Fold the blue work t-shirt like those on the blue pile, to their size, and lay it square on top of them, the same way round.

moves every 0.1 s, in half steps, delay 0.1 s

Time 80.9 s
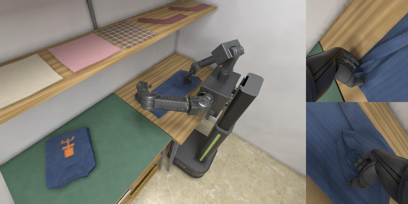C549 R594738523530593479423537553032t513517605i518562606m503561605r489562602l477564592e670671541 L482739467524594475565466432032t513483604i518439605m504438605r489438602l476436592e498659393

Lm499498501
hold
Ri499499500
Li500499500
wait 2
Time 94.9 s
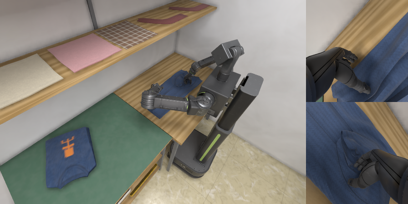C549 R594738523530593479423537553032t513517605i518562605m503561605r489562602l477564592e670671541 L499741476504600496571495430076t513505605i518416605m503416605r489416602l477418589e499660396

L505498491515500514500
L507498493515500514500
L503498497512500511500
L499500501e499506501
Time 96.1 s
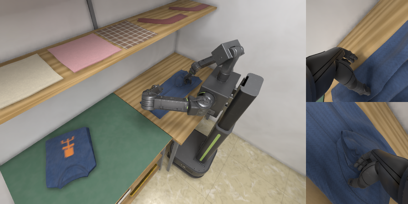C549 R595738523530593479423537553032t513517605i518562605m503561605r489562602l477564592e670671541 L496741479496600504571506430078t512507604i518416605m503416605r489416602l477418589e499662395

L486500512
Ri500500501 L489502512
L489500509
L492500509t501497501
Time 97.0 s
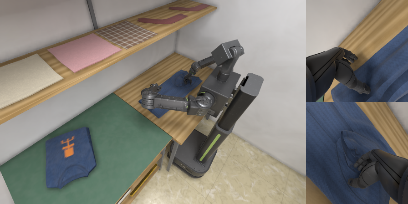C549 R594738523530593479423537553032t513517605i518562605m503561605r489562602l477564592e670671541 L493741482495600504571506430076t512505604i518416605m503416605r489416602l477417589e499662398

hold
R500490497 L501490499t500496501
R500480497i501499500 L501480499
R499472499500496500500 L501470501
R497468497499492501500t500497500i500502500m500503501r500502500l500503500 L503466503501504501500t500497500i500503500m500503500r500502500l500503501
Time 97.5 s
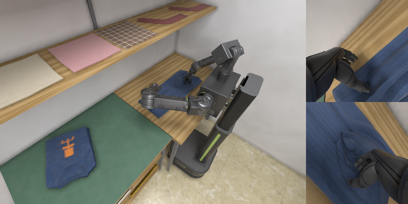C549 R594737523531593479423537553032t513517605i518562605m503561605r489562602l477564592e670670541 L493739482495600505571507430073t513502605i518416605m503416605r489416602l477417589e499662398

R496466496499484504500t500492500i499508500m500509500r500508500l500507500 L506462505500508500500t500494499i500509500m500509500r500508500l500505502
R493464493497476506500t500489500i499511500m500511500r500510500l501508500 L507462507500514500500t500499500i500501500m500501500r500506500l500503501e501472499
R490464493496468507500t500492500l501506500 L509462511500518500500t500493500i500504500m500503500r500506500l499502501e503466503
R488464492498464509500 L511462515500522500500t500499500i500503500m500504500r500502500l499501500e503468503
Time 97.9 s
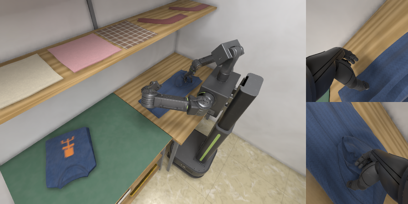C549 R594732522530593481418536545049t513509605i517570605m503570605r489570603l477571592e671669540 L494734483495600505568507427065t513498605i518421605m503421605r489423602l478424591e499659397

R484466491498460509500l500502500 L514462521499522499500m500505500r500504500
R483468489498460509500 L518462525497524500500t500499499i500504500m500505500
R478470488496458510500 L520464529497524500500t500494500i500503500m500501500
R475474488496456510500 L523468532500526500500t499500500i500502500m500502500
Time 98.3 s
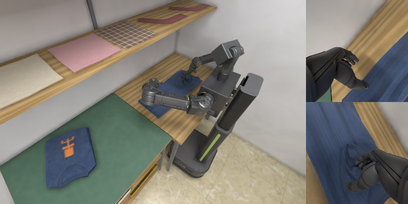C549 R591726521530594486409533526054t513506605i517572605m503573605r489573602l477574592e672668540 L496728487496600504558506419056t513495605i518426605m503426605r489426602l477425591e499654398

R473476486496454510500 L524472536500526500500t500496500i500503500m500502500
R470478486498452511500 L527474538500528500500t500501500i500501500m500501500
R468480484496452513500e476498511 L529478543499528499500
R467484483496452513500e468500511 L532480545499528499500t500502500i500499500
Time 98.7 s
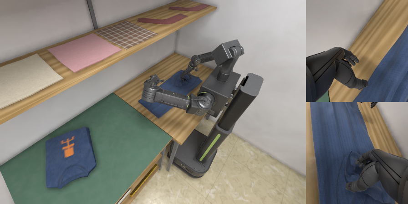C549 R587723519528596491404528502054t513506605i517572605m503573605r489573602l477574592e670668541 L500724493497600504546505411052t513492605i518428605m503427605r489427602l477425591e500650401

R464488483495452512500e465502514 L532484548499528499500
R462490482495450512500e462504514 L533488550500528500500e518486549
R462492482495450512500 L533492550500528500500
R462494482496450513500 L533492550500530500500
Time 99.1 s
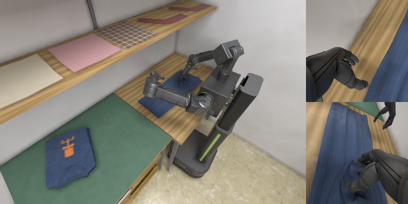C549 R581721517524597495406522475054t513506605i517572605m503573605r489573602l477574592e665668543 L504722501498600503532504405054t513494605i518428605m503427605r489427602l477425591e502648408

R465498482496450513500 L532494548500528500500
R465500482496450513500 L532498548500528500500
R467502483498452511500 L530500547500528500500
R467504483498452511500 L530502544500528500500
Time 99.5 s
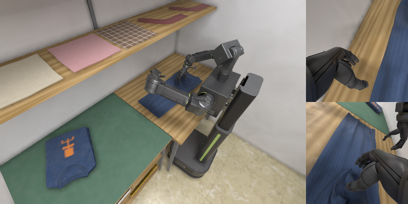C549 R575721515518598499415515450054t513506605i517572605m503573605r489573602l477574592e659669545 L509721509498600503517503401054t513494605i518428605m503427605r489427602l477425591e505647415

R468506484498452511500 L527504541500528500500
R471506484496454510500 L526506537499526501500
R474506487496454510500 L524506533497526500500
R478506488496456510500 L520506529499526499500
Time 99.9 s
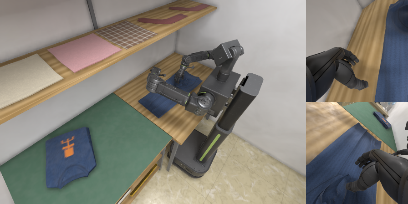C549 R570722513512599501430509430054t513506605i517572605m503573605r489573602l477574592e652672546 L513722516499600502502502400054t513494605i518428605m503427605r489427602l477425591e507651421

R483508489496458510500 L518506525500524500500
R484508491496460510500 L516508521500524500500
R487506491496462510500 L513506518500522500500
R488506492498464509500 L510506512500520500500
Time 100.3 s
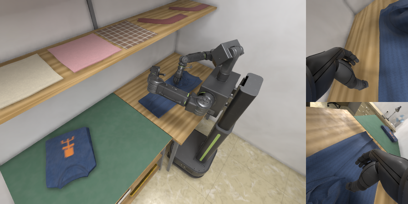C549 R567723511507600501447504415054t513506605i517572605m503573605r489573602l477574592e646674546 L516723520499600501488501401054t513494605i518428605m503427605r489427602l477425591e508657425

R493506493498466509500 L507506510500518500500
R494506495499468507500e477504501 L506506505500518500500
R498504496499472507500 L504504504500516500500
R498504496499476507500 L503504500500514500500
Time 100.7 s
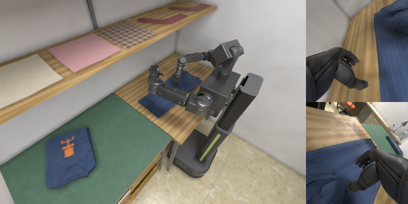C549 R565724511502600500464501407054t513506605i517572605m503573605r489573602l477574592e643676546 L517725522499600501478501402054t513494605i518428605m503427605r489427602l477425591e509661427

R500502497499484504500 L503502500500510500500
hold
R501500499500496500500
hold
